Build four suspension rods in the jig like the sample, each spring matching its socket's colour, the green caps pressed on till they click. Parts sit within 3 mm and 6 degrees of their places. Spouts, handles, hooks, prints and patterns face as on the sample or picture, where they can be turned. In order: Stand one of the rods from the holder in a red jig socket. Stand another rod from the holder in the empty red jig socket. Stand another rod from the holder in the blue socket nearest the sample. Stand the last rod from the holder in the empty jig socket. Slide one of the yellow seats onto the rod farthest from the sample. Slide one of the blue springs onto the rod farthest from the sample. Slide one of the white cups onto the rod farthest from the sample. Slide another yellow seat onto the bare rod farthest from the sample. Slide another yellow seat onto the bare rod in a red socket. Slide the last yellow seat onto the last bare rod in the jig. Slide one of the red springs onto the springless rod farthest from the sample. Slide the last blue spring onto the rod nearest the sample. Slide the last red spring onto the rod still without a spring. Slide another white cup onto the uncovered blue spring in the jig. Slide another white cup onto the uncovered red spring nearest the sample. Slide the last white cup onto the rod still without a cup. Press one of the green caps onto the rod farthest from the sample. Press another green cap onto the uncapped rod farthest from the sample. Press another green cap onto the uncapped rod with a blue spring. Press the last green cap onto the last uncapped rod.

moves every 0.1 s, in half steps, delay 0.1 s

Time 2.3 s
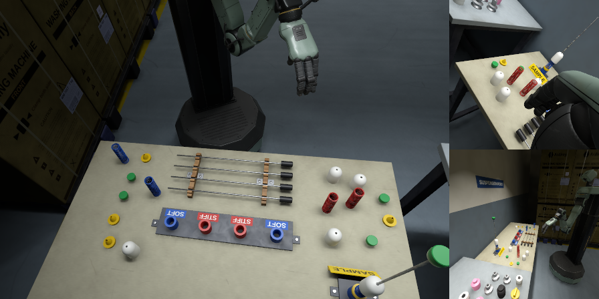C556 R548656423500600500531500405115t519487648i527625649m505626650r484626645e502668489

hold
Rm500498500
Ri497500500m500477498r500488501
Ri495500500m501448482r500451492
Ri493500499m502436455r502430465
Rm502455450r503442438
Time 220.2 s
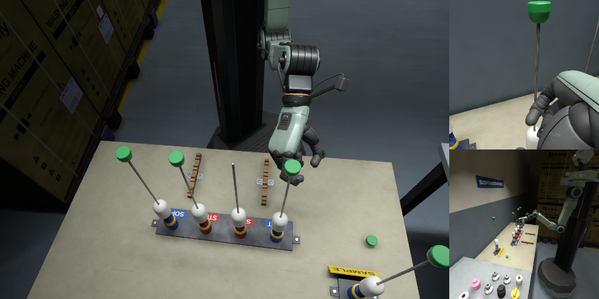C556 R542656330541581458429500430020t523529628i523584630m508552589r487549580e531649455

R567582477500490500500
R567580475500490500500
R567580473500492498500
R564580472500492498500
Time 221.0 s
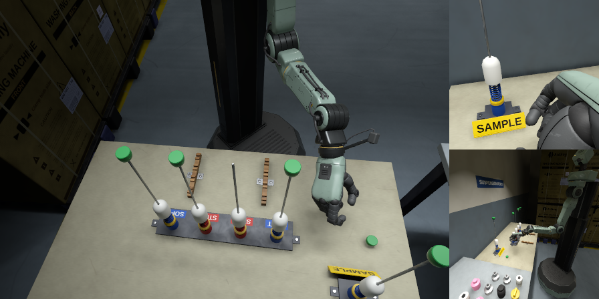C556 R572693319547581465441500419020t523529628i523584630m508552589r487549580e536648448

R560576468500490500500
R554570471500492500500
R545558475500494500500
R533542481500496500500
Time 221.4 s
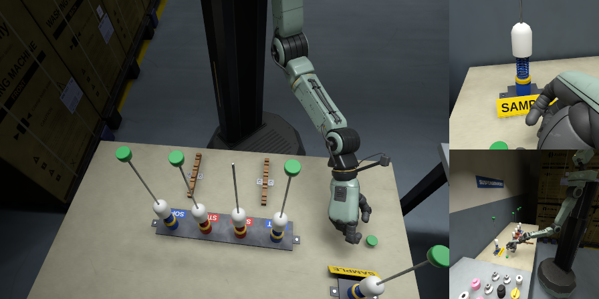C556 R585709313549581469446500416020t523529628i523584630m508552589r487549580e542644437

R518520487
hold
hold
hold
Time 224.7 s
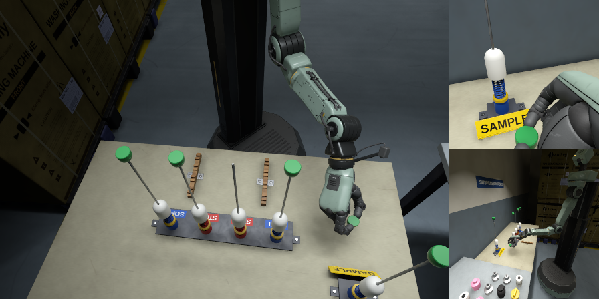C556 R569690316543581460431500427012t523535628i523577631m508554576r487551569e537647447

R427428528500518500500
R427428528500520500500
R425426528500520500500
R426426530500518502500
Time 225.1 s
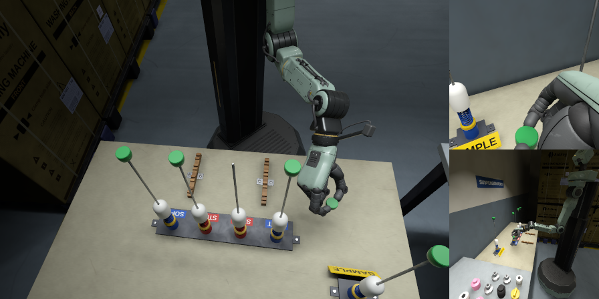C556 R553674323537581454422500438012t523535628i523577631m508554576r487551567e534649453

R426426530500518502500
R426428530500516500500
R426428530500514500500
R427426528500512502500
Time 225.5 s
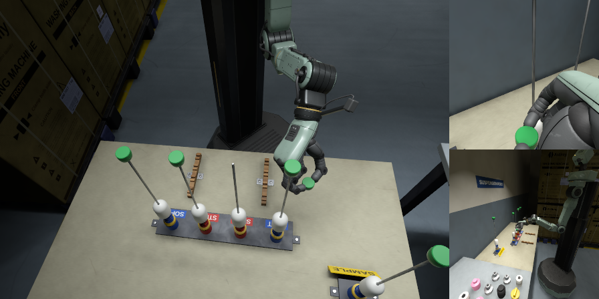C556 R538659329532580450415500447012t523535628i523577631m508554576r487551567e532649455

R426424520500508502500
R424422508
R425420498502502500500
R426420493
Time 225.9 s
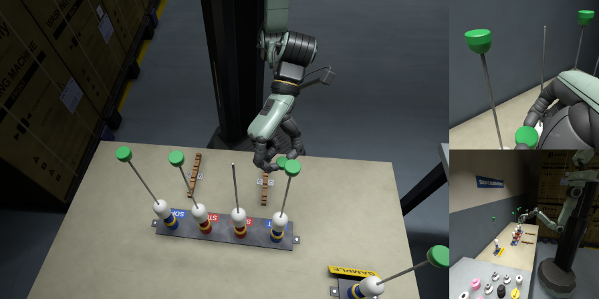C556 R519640333528581448412500452012t523535628i523577631m508554576r487551567e529648447

R427420489
R427420487
R427420485
R430420483500502502500
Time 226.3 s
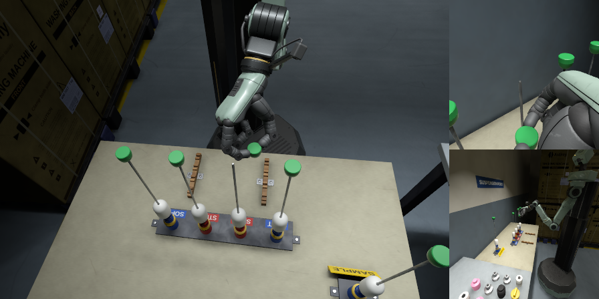C556 R503622331529581448412500452012t523535628i523577631m508554576r487551567e521642431

R440432481
R458450480
R478468487
R493486495
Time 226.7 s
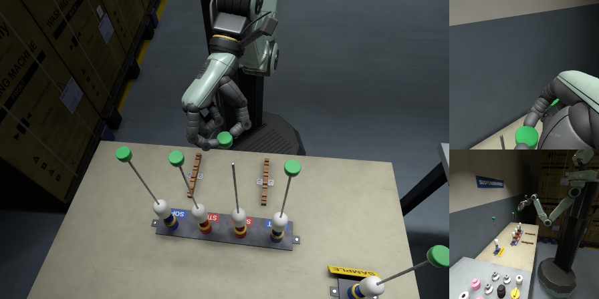C556 R491609327528581448412500453012t523535628i523577631m508554576r487551567e514635420

hold
hold
hold
R511500480
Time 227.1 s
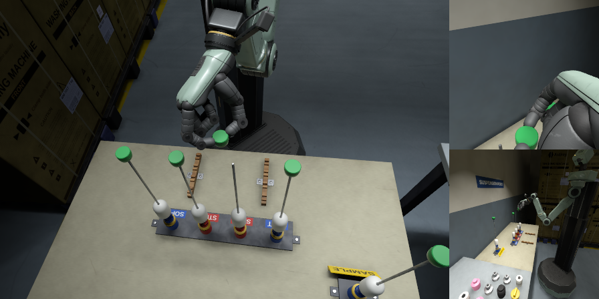C556 R491608326527581448412500453012t523535628i523577631m508554576r487551567e514635419

R522500460
R526506458
R521514466
R511518482
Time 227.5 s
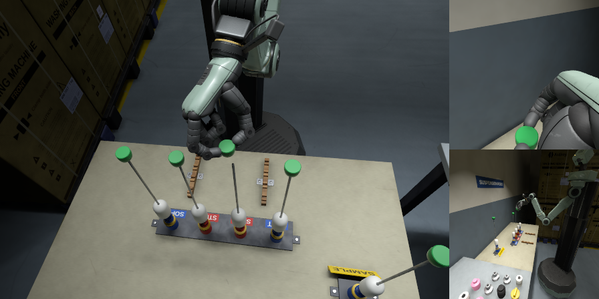C556 R495609319527581449412500453012t523535628i523577631m508554576r487551567e517634416

R503522495
R500524500
R500524500
R500520500
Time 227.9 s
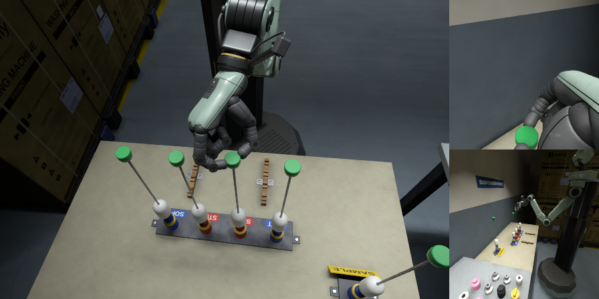C556 R496613317527581448412500453012t523535628i523577631m508554576r487551567e518635418

R502518500
R502512500
R500510500
hold
